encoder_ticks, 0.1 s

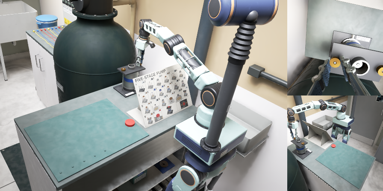R joints 6 67 -22 31 21 77 136, 744 -148 201, 12 -2 -99, -45 89 -7, 29. Torso joints 447. Base. Camera -464 911 974, 61 -57 -55, -64 -76 8
2119,2812,1797,2396,2292,2926,3591,29,447,0,0,2048

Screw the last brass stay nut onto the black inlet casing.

2110,2809,1776,2410,2308,2918,3757,23,447,0,0,2048
